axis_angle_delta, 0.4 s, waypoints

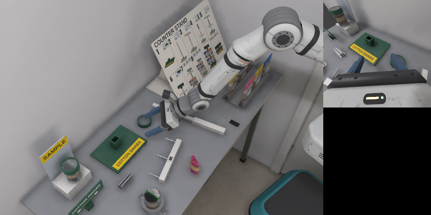R 574 550 837, 46 67 -58, 82 -57 0, 80. Camera -90 989 1827, 53 -40 -75, -61 -79 -1

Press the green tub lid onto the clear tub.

position: 6.2 -4.4 -3.7; rotation: -0.01 -0.04 -1.00 13.9
